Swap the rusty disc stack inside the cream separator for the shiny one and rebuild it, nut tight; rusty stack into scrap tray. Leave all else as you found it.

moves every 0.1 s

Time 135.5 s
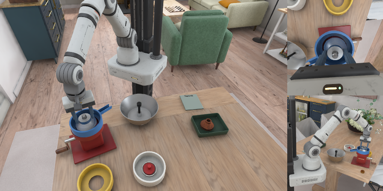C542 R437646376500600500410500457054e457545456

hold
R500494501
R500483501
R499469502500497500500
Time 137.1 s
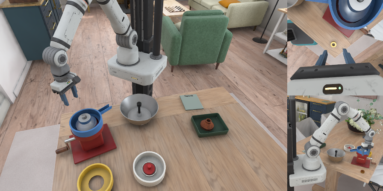C542 R413648405500600500461500408051e447536472

R491556512500480500500
R491556510500480500500
R493556509500481500500
R494550508500483500500
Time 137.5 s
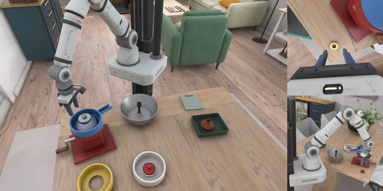C542 R410671410501600500488500401051e440544464

R496540505499486500500
R498525502499491500500
R500512501
R500504500500499501500
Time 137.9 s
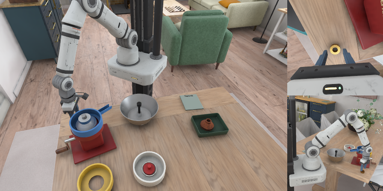C542 R409682411501600500502500400051e436550459

hold
hold
R500505500
R500510500
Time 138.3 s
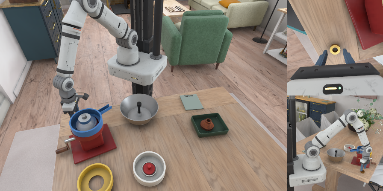C542 R408683411500600500502500400051e436550459

R500514500
R500514500
R500513501
R500511500500500500460
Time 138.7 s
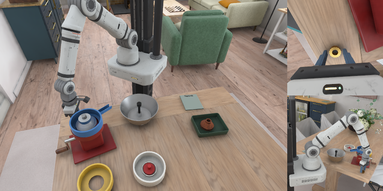C542 R408688411500600500502500400051e435553456

R500507500500500500460
R500505500500500500460
R500502500500500500460
R500502500500500500460
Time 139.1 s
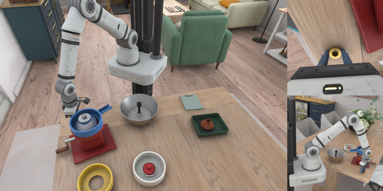C542 R408689411500600500502500400040e434554455

hold
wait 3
R500492501500499500500
R500480500500497500500
R500466500500491500500
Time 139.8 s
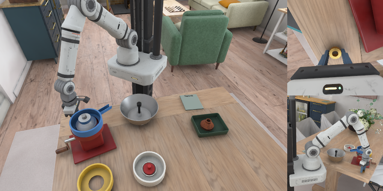C542 R408686411500600500504500400040e435552457

R501457499500485500500
R502452498500482500500
R503451497500481500500
R504452495500481500500
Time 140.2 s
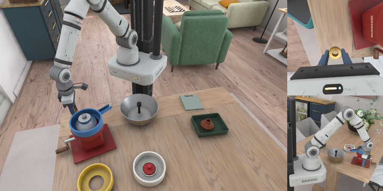C542 R409668410500600500526500403040e441542466

R506453493500481500500
R508454490501482500500
R510455487500482500500
R513458483500482499500
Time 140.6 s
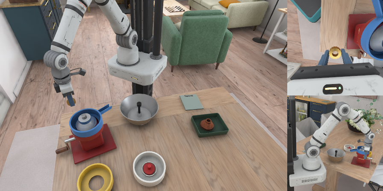C542 R412649406500600500550500413040e447535472

R517462479500481499500
R522470473500481500500
R526478468500481500500
R529488464500482500500
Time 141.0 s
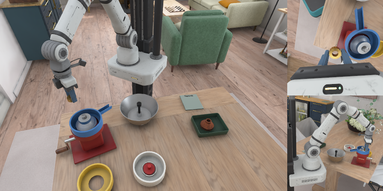C542 R420635396500600500571500430040e452534472

R530494463500482500500
R531499463500482500500
R530501464499482500500
R523505471499485499500
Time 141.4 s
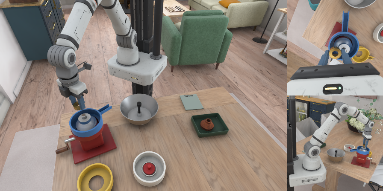C542 R433634381499600500586501450040e456539463

R516507480500489499500
R508505490
R503503497500498500500
hold
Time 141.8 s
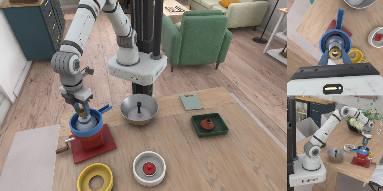C542 R437636376500600501591500458040e457542459

hold
R500500500
R500503500
R500508500499500500500
R500512500
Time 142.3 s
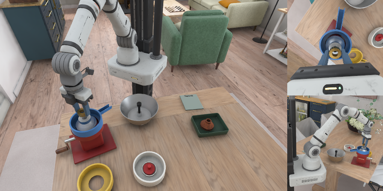C542 R437637376500600500591500459040e457542459

R500512501
R500510501
R500507500
R500505500
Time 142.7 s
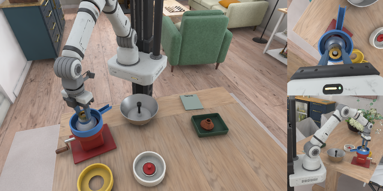C542 R437641376500600500591500459040e457543458

hold
hold
R499501500499514501500
R499502500499529501500
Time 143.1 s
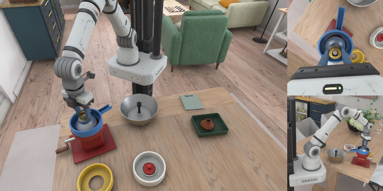C542 R437641376500600500589500454040e457543458

R499502500500545501500
R499502500500554500500
R499502500500560500500
R499502500500561501500
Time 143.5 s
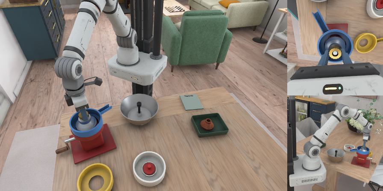C542 R437641376500600499548500412040e457543458

R499502501500561501500
R499502501501560500500
R499502501501560500500
R499502501501561500500
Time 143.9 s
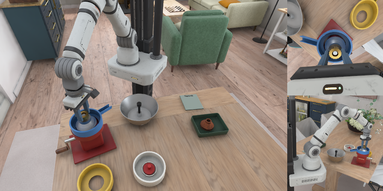C542 R437641376500600500458499409040e457543458

R499502502501561500500
R499502502501561500500
R499502502501561500500
R499502502501561500500
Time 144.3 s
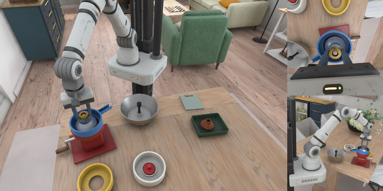C542 R437641376500600500404500471040e457543457

R500502502501561500500
R500502502501561500500
R500502502501560500500
R501502502501560500500
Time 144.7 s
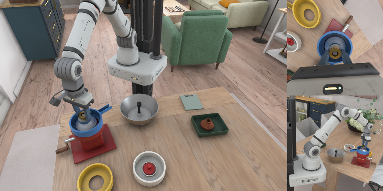C542 R437641376500600500414500551040e457544457

R501502502501561500500
R501502502501561500500
R501502502501561500500
R501502501500561500500
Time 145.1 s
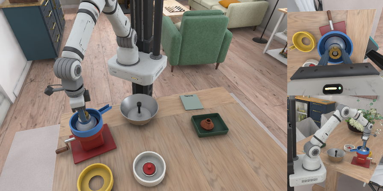C542 R436641376500600500480500598040e457543457

R501502501500561500500
R501502501500560499500
R501502501500560500500
R501502500500561500500
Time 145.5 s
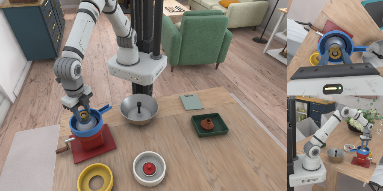C542 R437641376500600499559500581040e457543458

R501502500500561500500
R501502500500559500500
R501502500500551500500
R500502500500540500500
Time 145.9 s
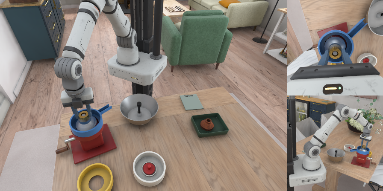C542 R437641376500600499599500514040e457543458

R500502500500523500500
R500502500500510500500
hold
hold
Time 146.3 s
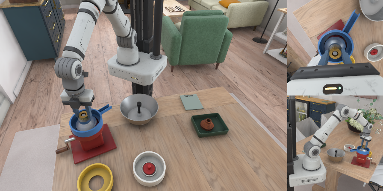C542 R437641376500600499600500493040e457543458

R500502500500499500510
R500502500500499500509
hold
hold
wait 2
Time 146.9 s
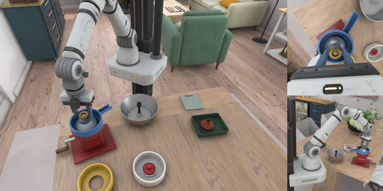C542 R437641376500600499600500493048e457543458

R500501500500498500500
R500501500500486500500
R500501500500472500500
R500501500500457500500
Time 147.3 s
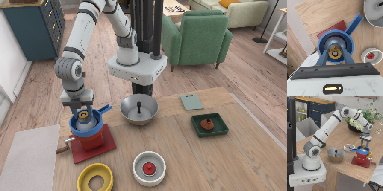C542 R437642376500600499600500506049e457543458

R500500500500447500500
R500500500500441499500
R500501500500440499500
R500501500500440500500
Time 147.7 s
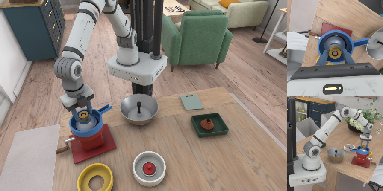C542 R437641376501600500563500578049e457543457

R500501500500440500500
R500500500500440500500
R500501501500440500500
R500501501500440500500
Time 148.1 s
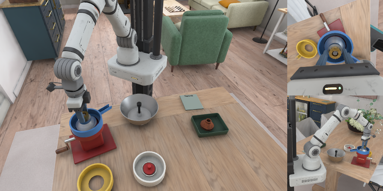C542 R437641376500600500496500600049e457544457

R501501501500440499500
R500501500500440499500
R500501500500441500500
R500501500500441500500
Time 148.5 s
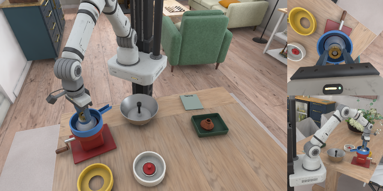C542 R437642376500600501417500556049e457544457

R500500500500440500500
R500501500500440500500
R500501500500440500500
R500501500500440500500
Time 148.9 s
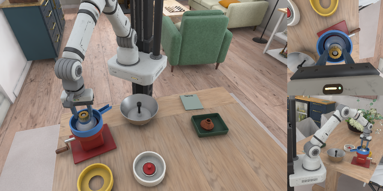C542 R437641376500600501403500477049e457544457

R500501500500440500500
R500501500500440499500
R500501500500440499500
R499501500500440500500
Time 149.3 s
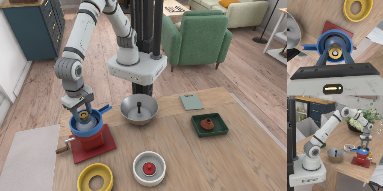C542 R437641376500600500451500413049e457544457

R500501501500440500500
R501500500500440500500
R500500500500441500500
R500501500499441500500
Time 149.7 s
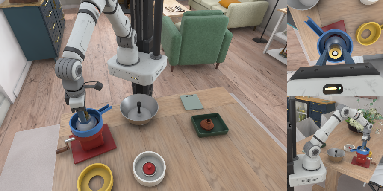C542 R437641376499600500531500405049e457543457

R500501500499442499500
R500501500500449499500
R500501500500459500460
R500501500500474500460
